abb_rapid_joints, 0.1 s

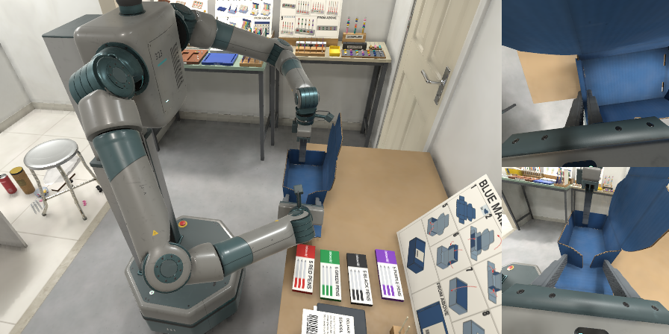R joints 29 38 -49 93 -78 55 -71, 543 -73 819, 1 87 -50, 100 -1 0, 88. L joints 61 37 -84 108 -116 86 -109, 529 164 817, 0 0 -100, 1 -100 0, 9. Torso joints 772. Base. Camera 540 -838 1590, -16 75 -64, 98 18 -4
T_ROB_R: MoveAbsJ [29.2,38.3,-49.0,92.6,-78.0,55.0,-71.4], vmax, fine, tool0;
T_ROB_R: g_MoveTo 88.0;
T_ROB_L: MoveAbsJ [61.0,37.0,-84.2,108.4,-116.0,86.1,-108.5], vmax, fine, tool0;
T_ROB_L: g_MoveTo 8.5;
Set_torso [771.9];
Set_base [0.0,0.0,0.0];

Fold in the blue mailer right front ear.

T_ROB_R: MoveAbsJ [30.7,34.7,-51.5,93.1,-82.4,52.8,-66.9], vmax, fine, tool0;
T_ROB_R: g_MoveTo 60.1;
T_ROB_L: MoveAbsJ [61.0,36.9,-84.3,108.5,-115.9,86.0,-108.9], vmax, fine, tool0;
T_ROB_L: g_MoveTo 0.0;
